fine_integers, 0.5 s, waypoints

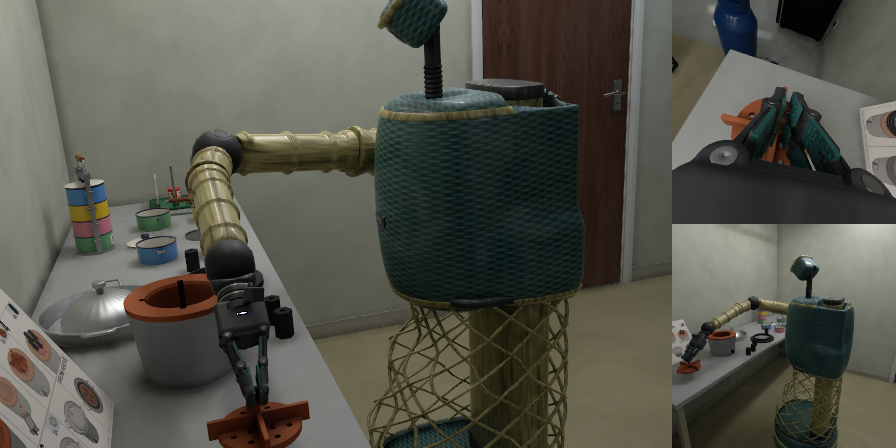R 600 581 129, -1 79 -61, 100 1 0, 7. Base. Camera 686 1503 639, -23 -93 -27, -96 26 -8
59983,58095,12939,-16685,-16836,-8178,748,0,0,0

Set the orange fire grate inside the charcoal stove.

70971,45762,23683,-22150,-11751,-10905,16,-1,0,1
